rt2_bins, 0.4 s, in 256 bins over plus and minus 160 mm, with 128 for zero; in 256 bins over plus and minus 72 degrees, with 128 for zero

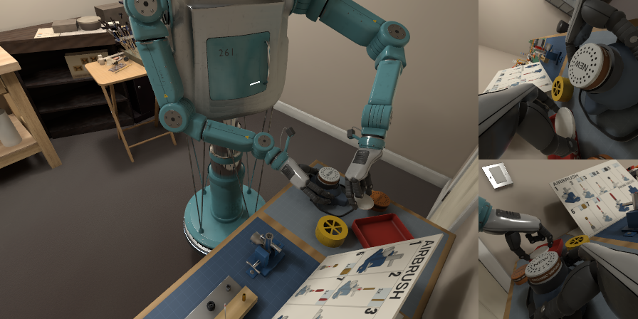R 453 148 34, 33 85 -41, 93 -36 0, 84, tips 16 -2 125, 22 95 126, 5 100 126. L 556 190 67, 43 16 -89, -34 94 0, 37, tips 15 -11 125, 15 -82 125, 6 -45 65. Base. Camera 900 -332 656, -69 30 -66, 38 92 2

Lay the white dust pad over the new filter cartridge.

0 128 128 128 128 128 128 71 128 128 128 128 128 128 128 128 128 119 124 153 128 128 129 197 128 128 128 128 128 128 128 128 128 128 128 128
